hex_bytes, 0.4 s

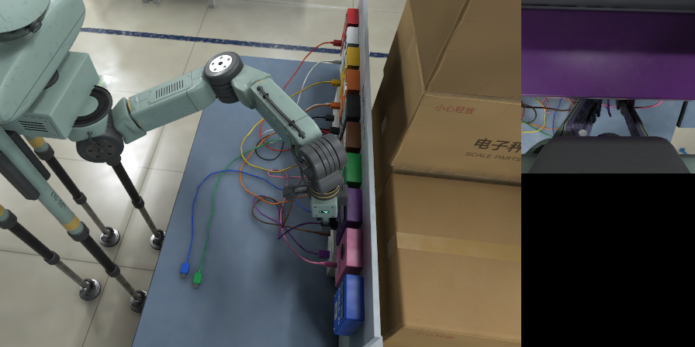R 154 790 407, 17 99 -2, -11 0 -99, 19. Base. Camera 975, 0 82 57, 100 0 0

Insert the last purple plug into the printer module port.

7FF7F87FD7FC7E87FEC20800800800
